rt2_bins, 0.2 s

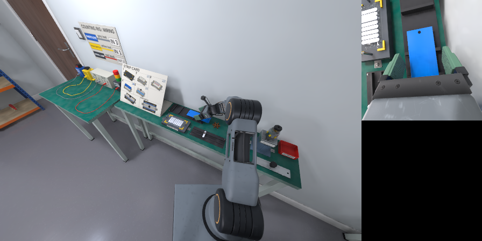R 653 41 40, 36 68 -64, 88 -47 0, 84. Base. Camera 19 167 667, 67 1 -74, 1 -100 0

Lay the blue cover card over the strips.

0 129 129 126 128 128 128 83 128 128 128
